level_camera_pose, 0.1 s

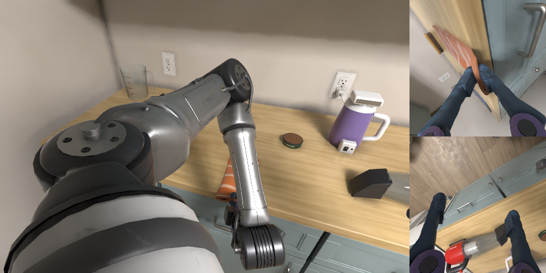R 339 279 136, 0 100 0, -43 0 90, 100. L 85 494 367, -6 52 85, -18 83 -52, 3. Camera 1386, 0 60 80, 100 0 0
R585570284500600500457500590100 L521623342494552585482583448003

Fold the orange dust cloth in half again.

L521623342493556583480580444000
